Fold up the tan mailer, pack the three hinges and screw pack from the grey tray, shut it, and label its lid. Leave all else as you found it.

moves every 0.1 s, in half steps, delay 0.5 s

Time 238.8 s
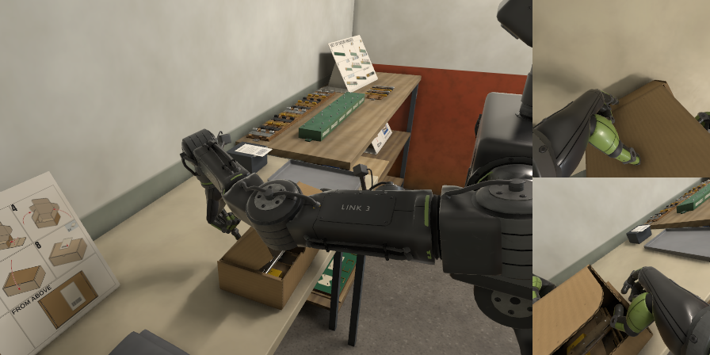C526 R519632467413547483480500598012t518527607i518565608m507544570r490541562l478540556e632640474 L487626450577562485557423471072t515512623i515394624m507456574r490459566l479461559e505581386

R516426488523540484500e395520427 L513504487509496518500t500498500e483516444
R500414460534536479500e363510425 L512502488507498514500t500496500
R489422438540524478500e371496434 L505502493504498509500t499496501
R482444424544504480500e412490459
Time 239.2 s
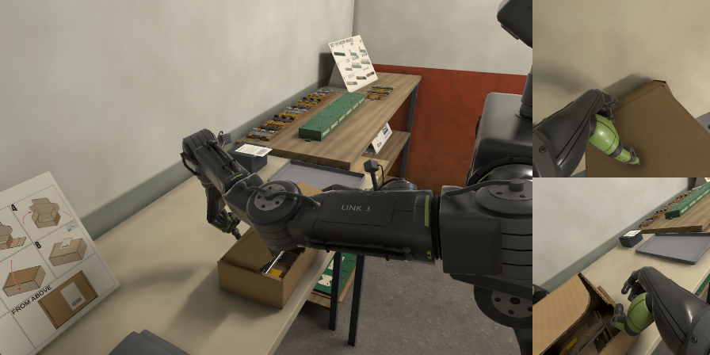C526 R526630469413548488486500599010t518529606i517565608m507544574r490541565l478539559e637640472 L487626451577562485557423471072t515512623i515394624m507456574r490459566l479461559e505581385

R478472410546482484500e456492488 Lt498496501
R475492405545466487500e484496508 L504498500
R473500404543460488500e491496513 Lt497496501
R473506409539460489500e492496515
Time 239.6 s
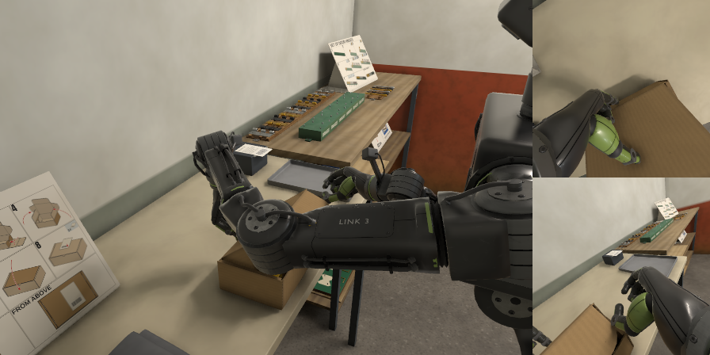C526 R532618471418555517512488599010t518529606i517565608m507544574r490540566l479539560e619644458 L489627449569571490566431469071t516511623i515394624m507456574r490459566l479461559e501584375

R477516422536464496500e497498526
R481524440530468498500e503498534
R487528455525472501500e506498535 Lt497498500
R492522470517480503500e505498529
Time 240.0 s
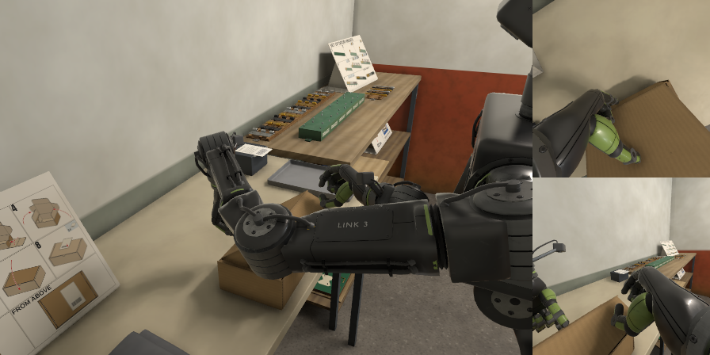C526 R527608452425557533503452588010t518529606i517565608m507544574r490540566l479539560e607642453 L489627448568573491567433469070t517510623i515394624m507456574r490459566l479461559e501584374

hold
R501500497
hold
hold
